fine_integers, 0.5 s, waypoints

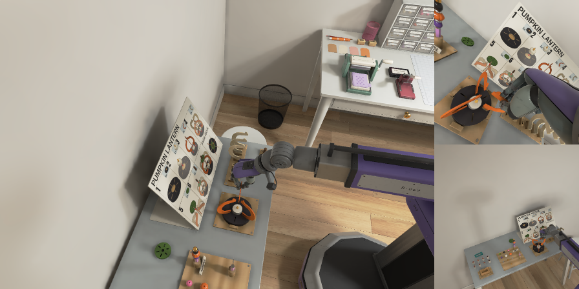R 673 -204 139, 0 -1 -100, 96 -29 0, 0, tips 15 40 122, 24 54 121, 6 55 123, -8 29 65, -17 31 57. Base. Camera 803 346 1070, -5 -62 -78, -100 7 1
67317,-20402,13913,25187,18680,-35,0,1450,3978,12156,2399,5368,12087,630,5458,12264,-770,2892,6513,-1659,3115,5723,0,0,0

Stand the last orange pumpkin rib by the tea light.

67282,-20510,12813,25476,18085,-184,0,1546,4691,11877,2347,5163,11984,601,5111,12118,-820,2932,6303,-1614,3103,5774,0,0,0
